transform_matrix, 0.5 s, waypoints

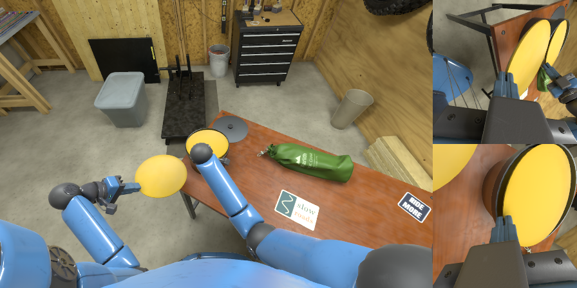R 535 48 156, 43 -1 -90, 90 -3 43, 3. L 388 311 197, 42 -53 -73, 45 -57 68, 2. Base. Head 0 54. Camera 103 0 875, 59 0 -81, 0 -100 0
right matrix: 0.028 0.902 0.431 0.535 1.000 -0.025 -0.012 0.048 0.000 0.431 -0.902 0.156; gripper: 0.003
left matrix: 0.784 0.455 0.423 0.388 0.621 -0.575 -0.533 0.311 0.001 0.681 -0.733 0.197; gripper: 0.002
base: 0.000 0.000 0.000
head: 0.000 0.942

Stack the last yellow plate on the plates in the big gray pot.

right matrix: 0.025 0.977 0.210 0.535 1.000 -0.025 -0.004 0.047 0.002 0.210 -0.978 0.152; gripper: 0.015
left matrix: 0.784 0.454 0.424 0.389 0.621 -0.573 -0.535 0.311 0.000 0.683 -0.731 0.197; gripper: 0.000
